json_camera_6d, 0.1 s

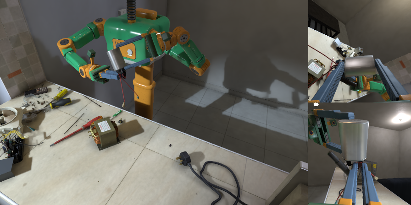R -133 -99 740, 73 19 -65, -65 47 -59, 9. L -111 -165 715, -92 37 -10, -34 -92 -21, 70. Camera 681, 5 -78 -63
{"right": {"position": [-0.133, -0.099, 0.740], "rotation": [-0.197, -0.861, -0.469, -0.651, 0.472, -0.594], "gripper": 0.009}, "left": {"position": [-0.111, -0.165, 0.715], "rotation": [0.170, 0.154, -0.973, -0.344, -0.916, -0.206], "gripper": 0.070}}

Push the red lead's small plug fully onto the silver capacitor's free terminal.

{"right": {"position": [-0.134, -0.105, 0.738], "rotation": [-0.210, -0.865, -0.455, -0.650, 0.471, -0.597], "gripper": 0.000}, "left": {"position": [-0.110, -0.161, 0.715], "rotation": [0.171, 0.151, -0.974, -0.368, -0.907, -0.205], "gripper": 0.060}}
